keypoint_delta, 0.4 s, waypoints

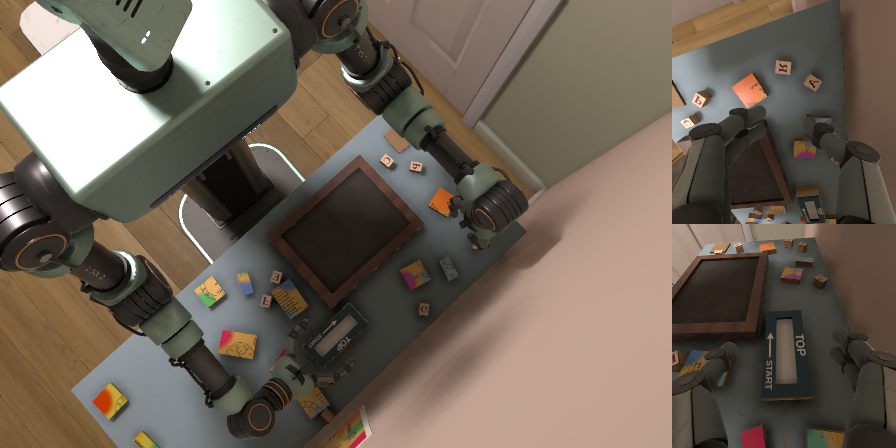R -20 1283 -44, 59 59 56, 69 0 -73, 105, tips 0 -62 146, 12 60 147, -12 60 147. L 274 1238 208, -4 100 4, 41 5 -91, 40, tips 0 29 146, 12 -28 147, -12 -28 146. Base. Camera 1361, 0 99 17, 100 0 0

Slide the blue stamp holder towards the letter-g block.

R501537499507500492493500506t500505500i500496500m500496500 L500500500501500497497499505t500500500i500500500m500500500 B500500500
